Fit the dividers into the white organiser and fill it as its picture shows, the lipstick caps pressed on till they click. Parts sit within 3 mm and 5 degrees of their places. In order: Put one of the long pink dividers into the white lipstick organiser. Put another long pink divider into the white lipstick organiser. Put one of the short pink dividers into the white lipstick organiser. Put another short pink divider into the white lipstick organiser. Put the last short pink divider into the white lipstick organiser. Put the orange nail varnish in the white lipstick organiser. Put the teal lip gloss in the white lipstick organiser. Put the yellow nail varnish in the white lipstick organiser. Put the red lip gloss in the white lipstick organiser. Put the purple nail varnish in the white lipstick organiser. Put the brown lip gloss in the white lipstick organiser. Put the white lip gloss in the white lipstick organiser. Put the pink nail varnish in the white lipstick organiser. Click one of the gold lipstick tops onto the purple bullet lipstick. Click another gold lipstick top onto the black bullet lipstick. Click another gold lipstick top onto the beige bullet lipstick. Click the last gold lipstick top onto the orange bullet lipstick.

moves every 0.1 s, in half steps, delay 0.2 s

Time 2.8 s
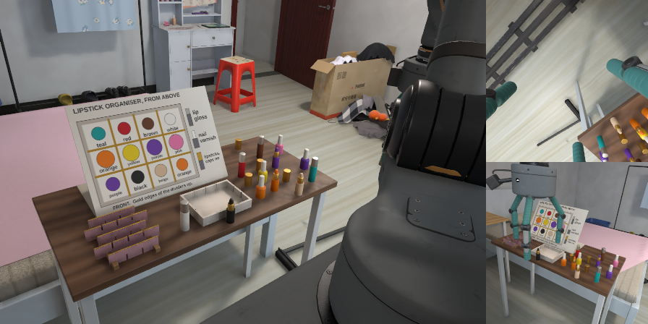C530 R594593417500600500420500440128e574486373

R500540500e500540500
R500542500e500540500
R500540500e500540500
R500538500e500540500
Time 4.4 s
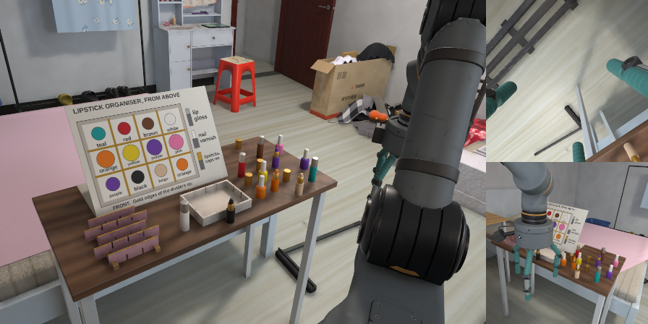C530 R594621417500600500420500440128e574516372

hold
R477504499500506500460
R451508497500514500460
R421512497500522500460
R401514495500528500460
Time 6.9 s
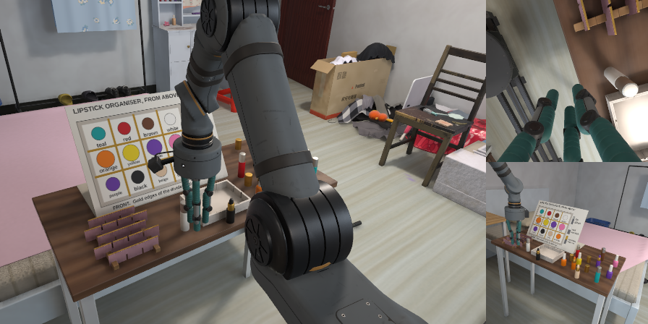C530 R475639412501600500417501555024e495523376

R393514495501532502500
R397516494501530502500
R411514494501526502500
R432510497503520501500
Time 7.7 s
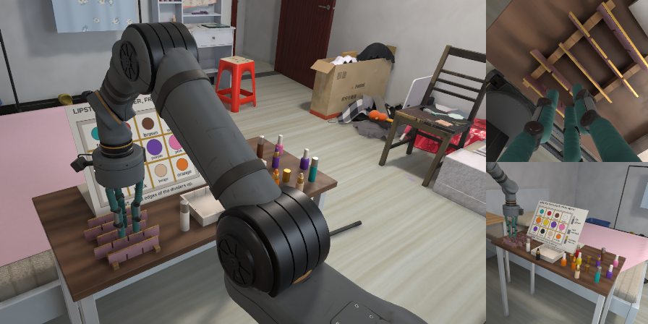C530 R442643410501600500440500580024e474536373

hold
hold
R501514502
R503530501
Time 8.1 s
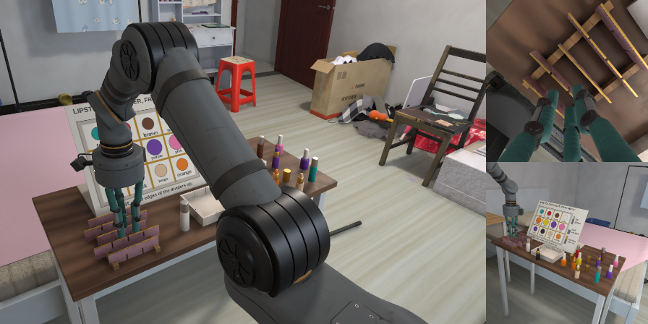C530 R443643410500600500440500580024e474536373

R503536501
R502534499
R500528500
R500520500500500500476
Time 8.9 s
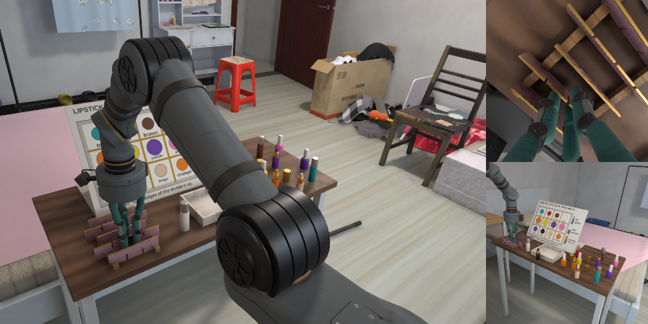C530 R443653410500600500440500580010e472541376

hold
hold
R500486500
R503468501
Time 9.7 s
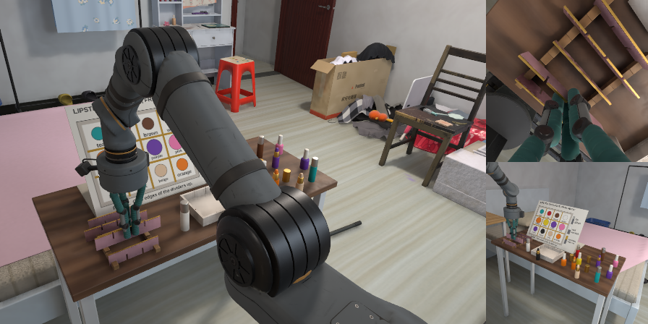C530 R445643413500600501440500580008e476536375

R570484582
R570494584
R570500582
R569500580502500499500
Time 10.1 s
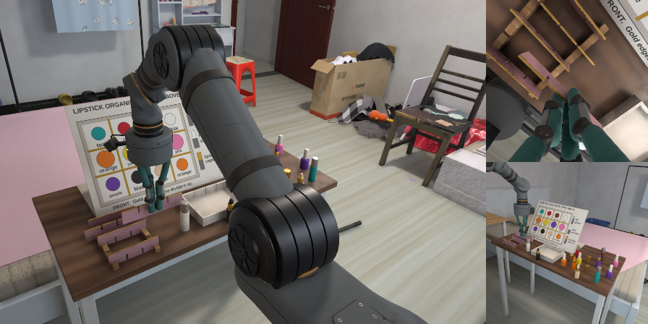C530 R459638430501600500440501580008e486539385

R570500582
R567504581
R553516565502500499500
R536526545
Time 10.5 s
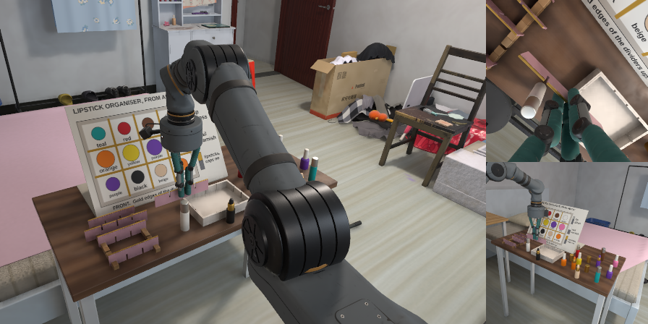C530 R474638447501600500440501580008e496549395

R516520524
hold
R498498501502500499500
hold
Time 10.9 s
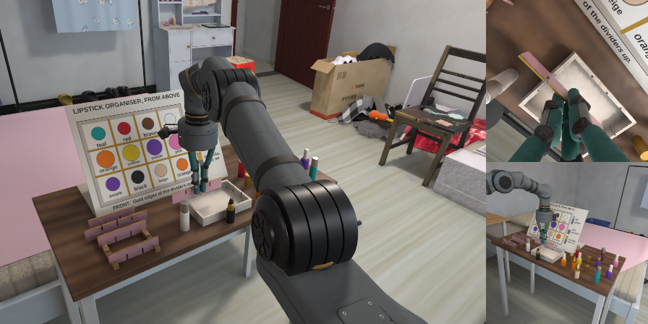C530 R480642454502600501440500580008e499557399

hold
B500499500
B500491500
B500478500
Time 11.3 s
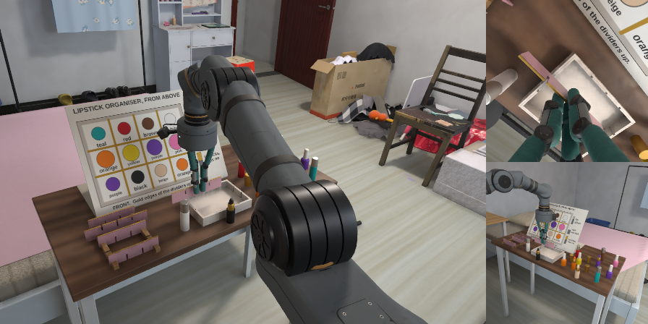C530 R480642454502600501440500580008e499556399

B500468500
B500469500
B500482500
hold
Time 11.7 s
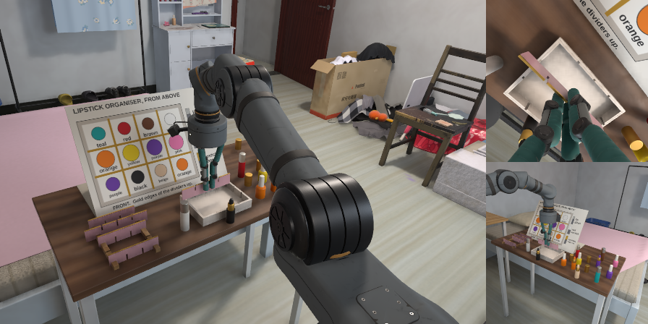C530 R489642461502600501440500580008e508556406

hold
hold
hold
hold
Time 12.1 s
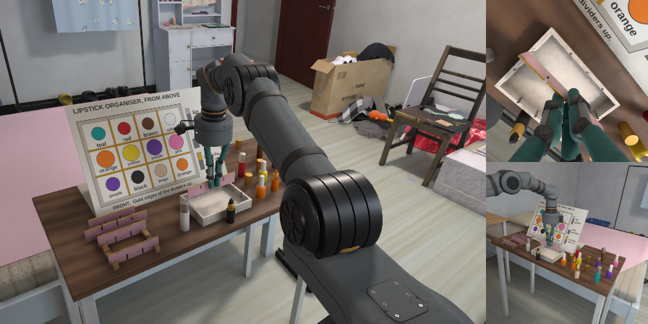C530 R489642461502600501439500580008e509556406

hold
R498500501
hold
hold
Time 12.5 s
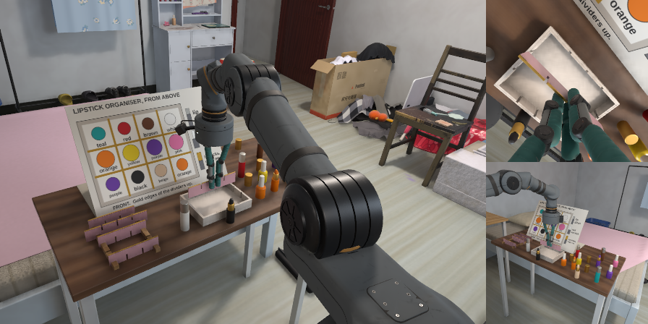C530 R489642461502600501440500580008e509556407

R502504499
R502508499
R500508500
hold
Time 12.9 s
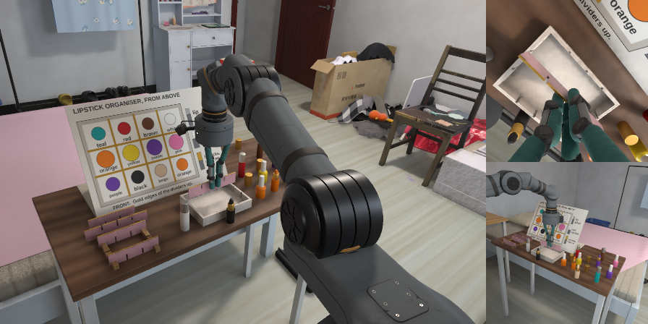C530 R490643461502600501440500580008e509557407

hold
hold
R501502502
R501506502
R500510500
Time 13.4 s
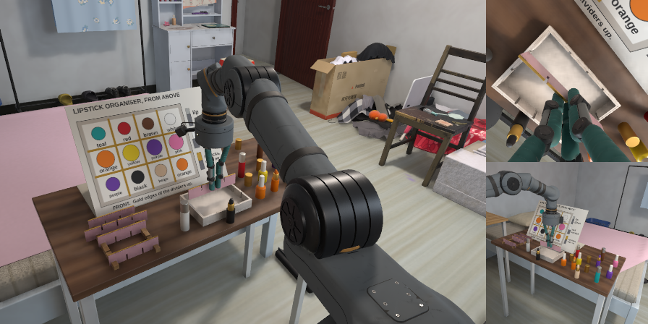C530 R489643461502600501440500580008e509557407

R500510500503500501500
R500508500
R500506500500500500500
R500506500
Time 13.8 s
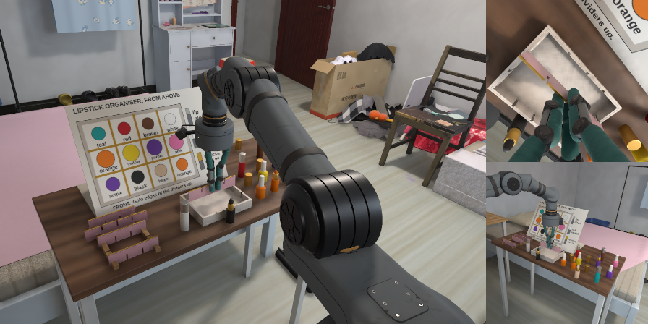C530 R489645461501600502440499580008e509556407

R500506500
R499506498499500503500
R500508500
R500512500497500503500
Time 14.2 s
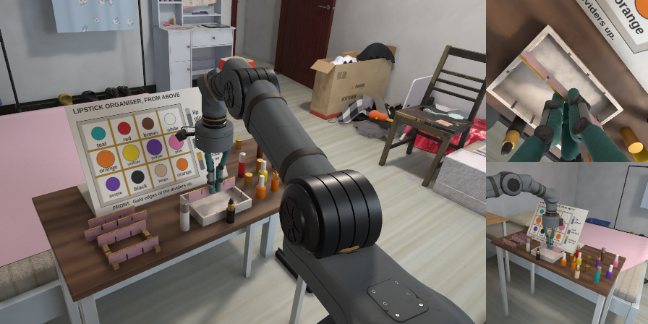C530 R489646461501600502439499580008e509557407

R500500500498500501500
R500498500499500503500
hold
hold
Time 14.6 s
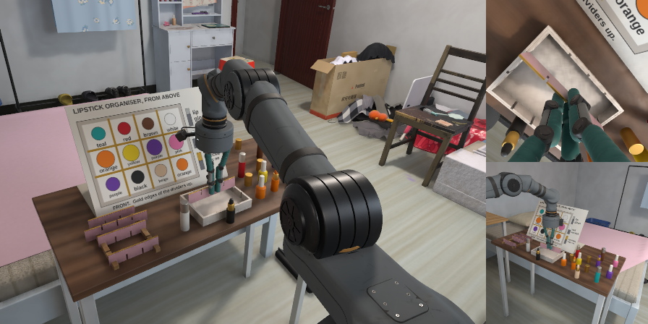C530 R489647461501600501439500579008e509558407

hold
hold
R500492500498500501500
R500486500
R500488500498500501500
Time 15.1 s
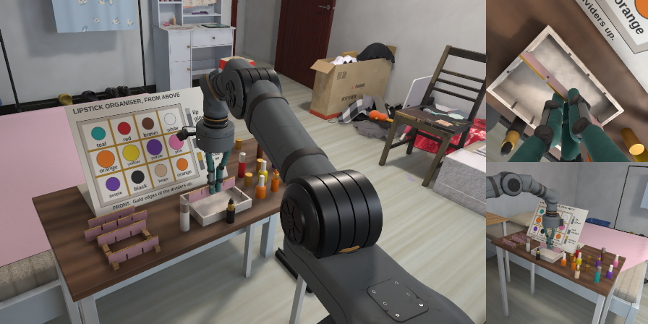C530 R489646461500600501439499580007e510558407

R500492500498500501500
R500496500498500501500
hold
hold
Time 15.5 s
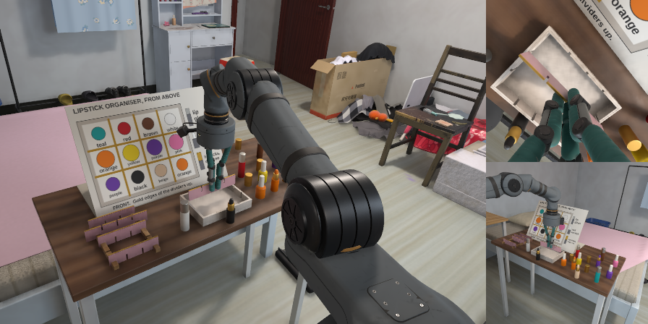C530 R490644461500600499440500580007e510559408

R502502499
R502504499
R500506500501500502500
R497508499
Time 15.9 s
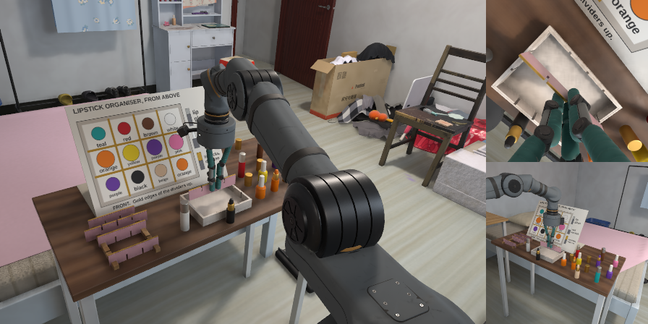C530 R490644461499600499439500580007e510559408

R500506500
R500506500
R499504498
R497506499
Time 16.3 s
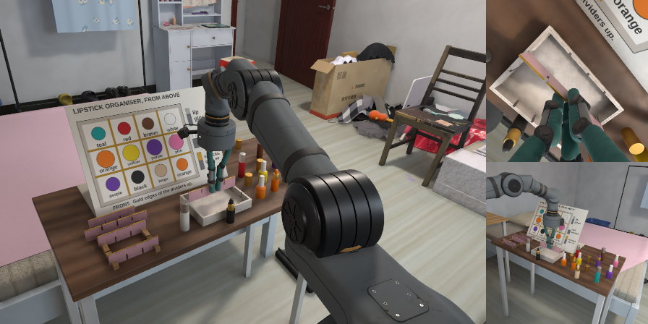C530 R490646461499600499439500580007e511559408

R498506501499500503500
R500508500497500503500
R503510501
R500512500
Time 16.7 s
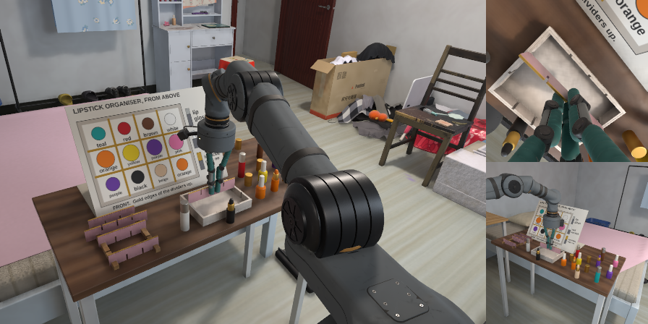C530 R489647461498600498440500580007e511560408

R500510500
R500510500
R500510500
R500510500
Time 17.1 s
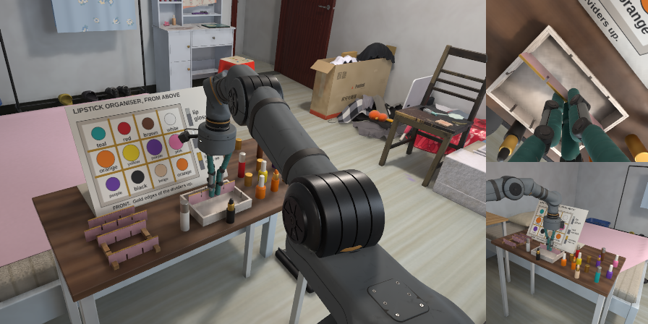C530 R489650461497600498440500580007e511562409

R500508500
R500506500
hold
hold
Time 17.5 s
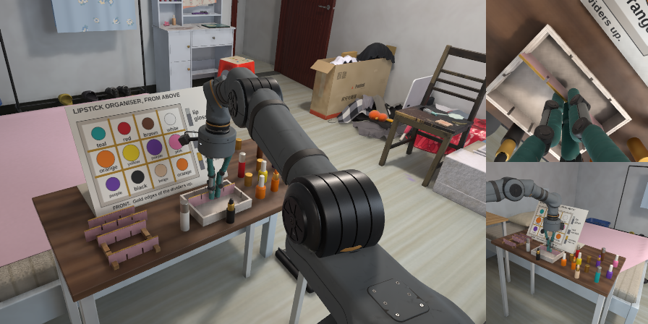C530 R489651461497600498440500580007e511563409

R500500500500500500515
R500500500500500500509
hold
hold
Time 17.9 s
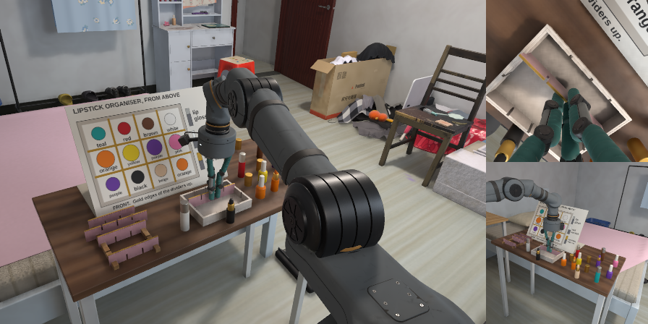C530 R489651461497600498440500580016e511563409

hold
hold
hold
R500488500
R500472500500500500507
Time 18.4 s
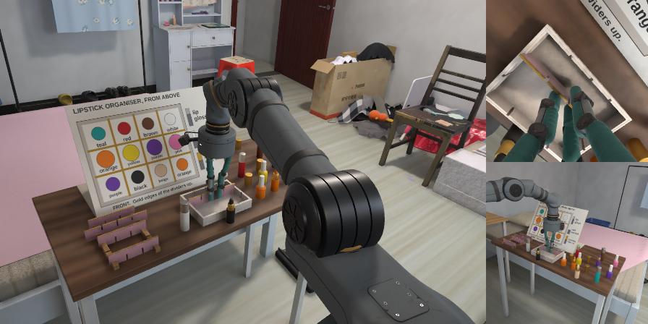C530 R489651461497600498440500580017e511563409

R499450498
R492436494
R463446477
R435468456500500500500
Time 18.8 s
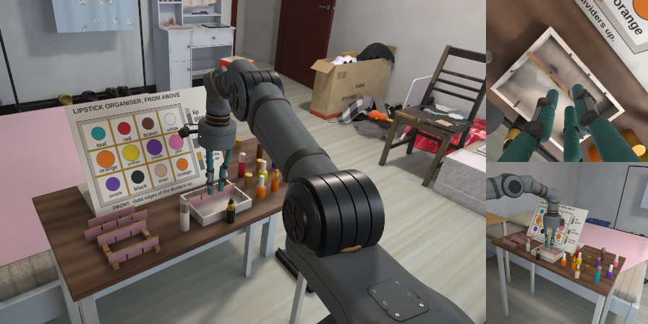C530 R489642461497600499440499580024e511557408

R417488446502500499500
R416496444
R417500446502500499500
R419500447
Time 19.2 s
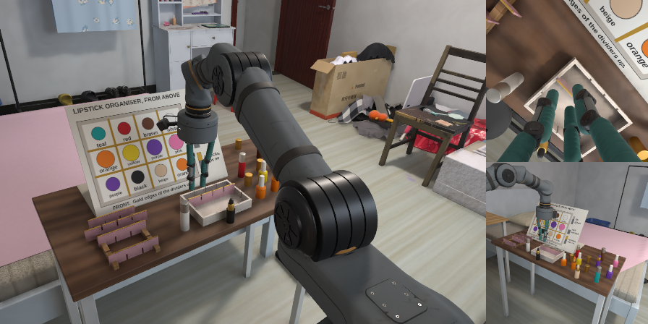C530 R473637450497600500440499580024e501548400

R417500446503500501500
R417500446
R417500446502500499500
R417502446502500499500
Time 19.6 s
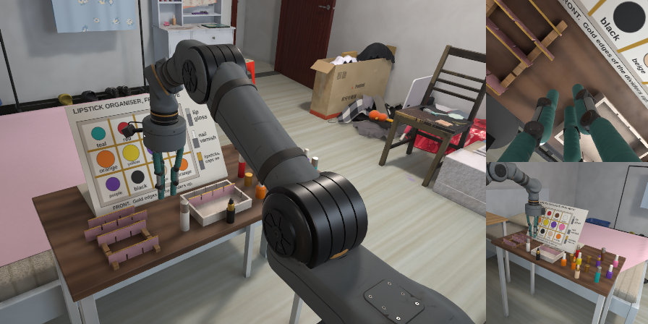C530 R455637438497600501440497580024e489546392

R417508447
R424516449503500501500
R443530462
R465538478
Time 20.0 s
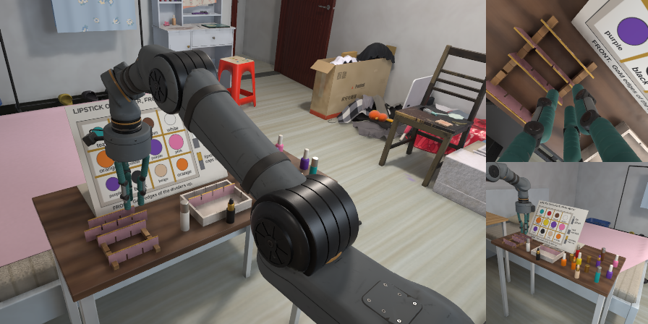C530 R435640426497600503440496580024e478548384

R485528494
R496508499
hold
hold
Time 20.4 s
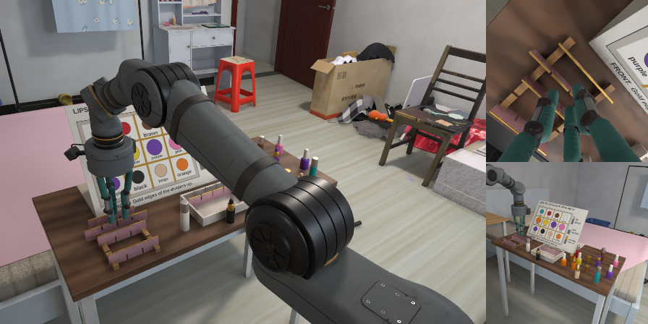C530 R432645424497600503440496580024e474552382

R501520502
R501538502
R499538503
R498528501502500499476
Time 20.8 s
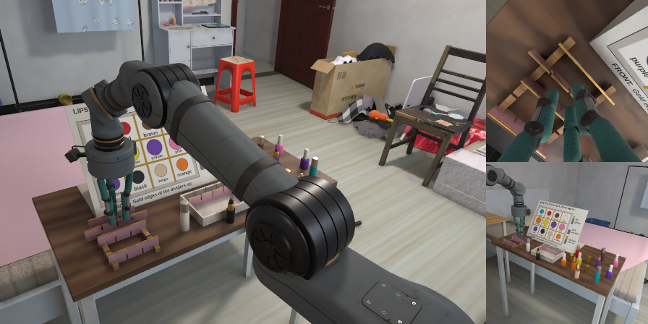C530 R433648424497600503440496580024e474554383

R500518500
hold
hold
R500500500
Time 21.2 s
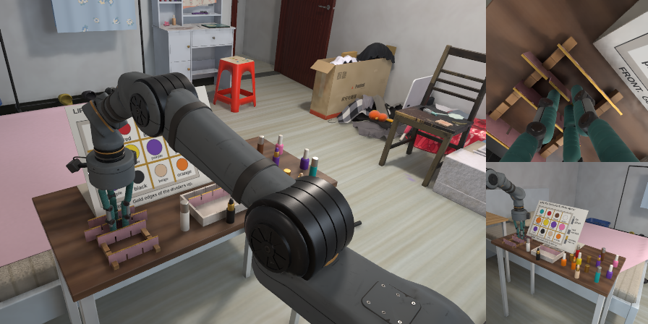C530 R432653424497600504440495580013e473557383

hold
hold
hold
hold
